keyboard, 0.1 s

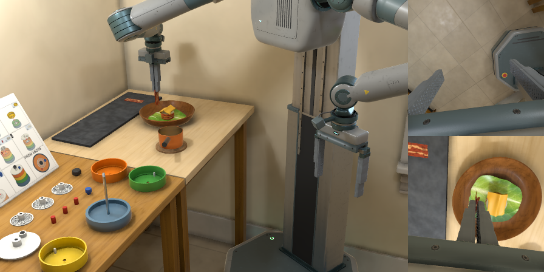R -224 750 2104, -1 100 0, 89 1 -45, 4. L 343 724 1239, 0 100 0, -60 0 80, 128. Base. Camera 877, -1 42 91, 100 3 0

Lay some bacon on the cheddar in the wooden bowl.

R> d9 f7 s5 z2
